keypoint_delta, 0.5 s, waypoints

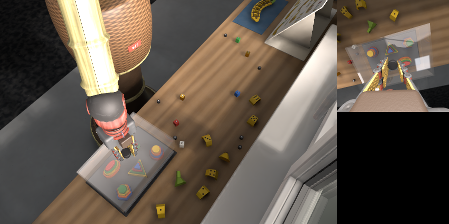R -148 778 330, 0 100 1, -76 0 -65, 28. Base. Camera 1684, -2 85 52, 100 2 0

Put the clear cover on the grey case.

R501515501479501481521501517 B500500500
